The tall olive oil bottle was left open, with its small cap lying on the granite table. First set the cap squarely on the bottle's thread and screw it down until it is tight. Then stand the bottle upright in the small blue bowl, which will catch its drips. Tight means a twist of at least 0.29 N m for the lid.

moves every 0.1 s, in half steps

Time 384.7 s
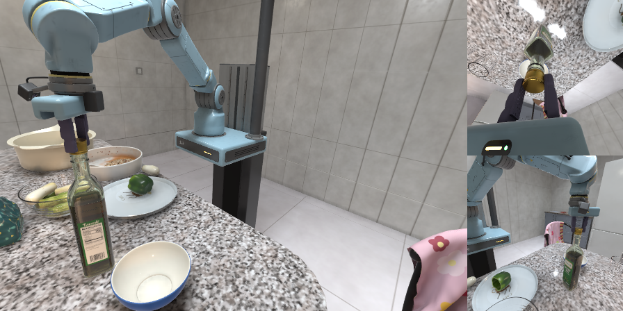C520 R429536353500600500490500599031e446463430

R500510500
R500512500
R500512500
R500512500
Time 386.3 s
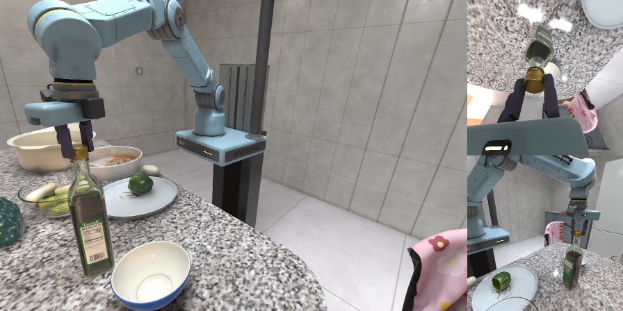C520 R430539353500600500531500595031e448464429

R512508495498588500500
R509508493498592500500
R507508489500590500500
R505508488500590500500
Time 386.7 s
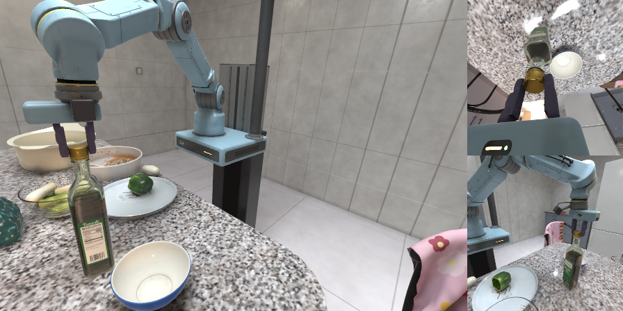C520 R432539351500600500583500555031e454465427

R505508488498590500500
R503508488498592500500
R501508486500592500500
R499506486500592498500
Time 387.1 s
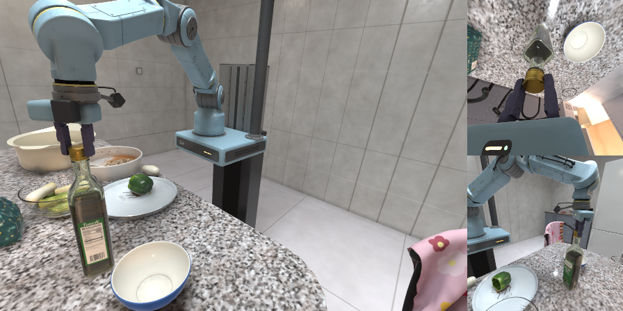C520 R433539348499600500600501490031e458467424

R497506488498590498500
R495506488498590498500
R493506487500592498500
R491506489500592498500e517526483
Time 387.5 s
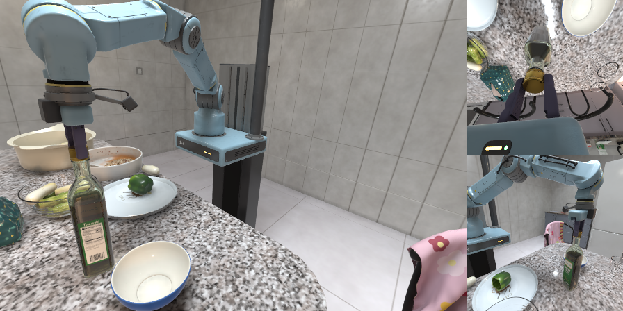C520 R432540346499600500571501430031e461472421

R491506491498590498500
R491506493498590498500
R488506495498592498500
R488506495498592498500
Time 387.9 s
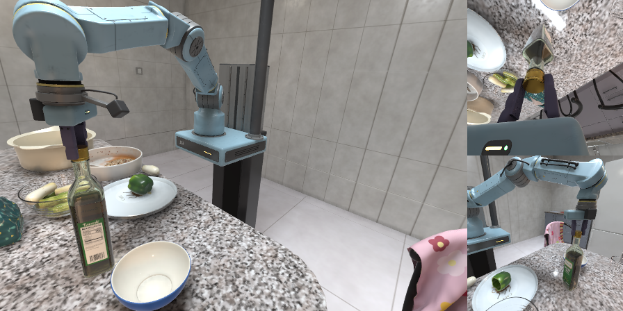C520 R430540345499600500520501402031e464476418

R488508497498592498500
R488508499496592498500
R490510503496592498500
R490512503496592498500
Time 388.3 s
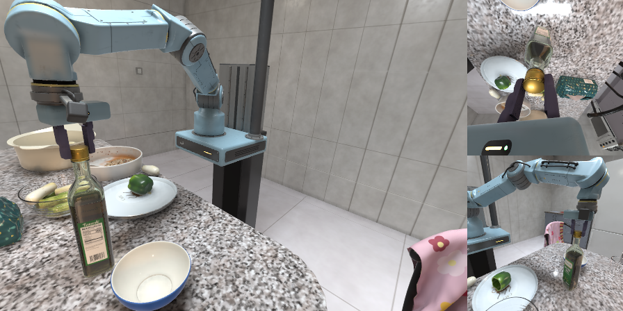C520 R427540346500600501446500416031e465478417

R490512505496588498500
R492514505498580500500
R496514504498566500500
R498514502498538500500
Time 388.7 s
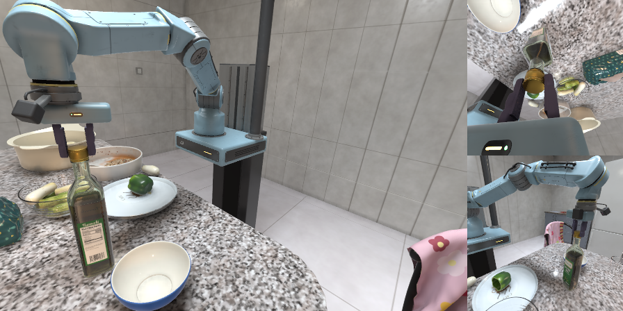C520 R426540347500600500411500455031e468479416

R498514500498514500500
hold
hold
R500502498500500500500
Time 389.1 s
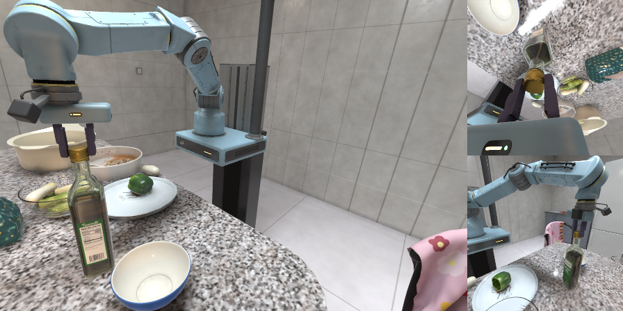C520 R426540348500600500410500457031e468479417

hold
hold
hold
R500500500
